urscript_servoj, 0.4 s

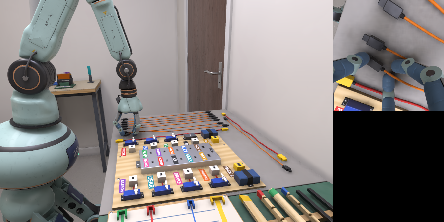R joints 0 16 140 0 16 -1, 291 -2 16, 0 0 -100, 100 0 0, 27, tips 0 -38 147, 12 7 147, -12 7 147. Torso joints 270. Base. Camera 302 -831 367, 15 94 -31, 98 -17 -4
servoj([0.0066, 0.2835, 2.4432, 0.0045, 0.2743, -0.0111])
rq_move(206)
set_thumb([0.000, -0.038, 0.147])
set_index([0.012, 0.007, 0.147])
set_middle([-0.012, 0.007, 0.147])
set_torso([0.270])
set_base([0.000, 0.000, 0.0000])

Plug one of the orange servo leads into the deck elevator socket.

servoj([0.0066, 0.2864, 2.4439, 0.0044, 0.2691, -0.0109])
rq_move(209)
set_thumb([0.000, -0.036, 0.146])
set_index([0.011, 0.006, 0.146])
set_middle([-0.011, 0.006, 0.146])
set_base([0.000, 0.000, 0.0001])
